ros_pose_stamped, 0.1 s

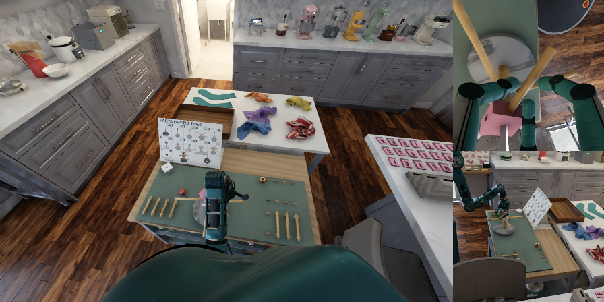R 349 -179 215, 1 26 -96, -17 95 26, 29, tips 0 -23 152, 20 11 152, -20 12 152. Base. Head -35 50. Camera 93 -44 935, 52 -37 -77, -57 -82 0
pose: {position: {x: 0.3494, y: -0.1791, z: 0.2152}, orientation: {x: -0.085, y: 0.987, z: 0.133, w: 0.015}}
gripper: {position: 0.0294}
thumb: {thumb_x: 0.0000, thumb_y: -0.0229, thumb_z: 0.1521}
index: {index_x: 0.0198, index_y: 0.0114, index_z: 0.1524}
middle: {middle_x: -0.0202, middle_y: 0.0116, middle_z: 0.1524}
base: {forward: 0.0000, left: 0.0000, turn_left: 0.000}
head: {pan: -0.612, tilt: 0.875}

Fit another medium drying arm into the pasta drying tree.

pose: {position: {x: 0.3427, y: -0.1890, z: 0.2381}, orientation: {x: -0.081, y: 0.988, z: 0.130, w: 0.019}}
thumb: {thumb_x: 0.0000, thumb_y: -0.0232, thumb_z: 0.1521}
index: {index_x: 0.0199, index_y: 0.0116, index_z: 0.1523}
middle: {middle_x: -0.0199, middle_y: 0.0113, middle_z: 0.1520}
base: {forward: 0.0000, left: 0.0000, turn_left: -0.001}
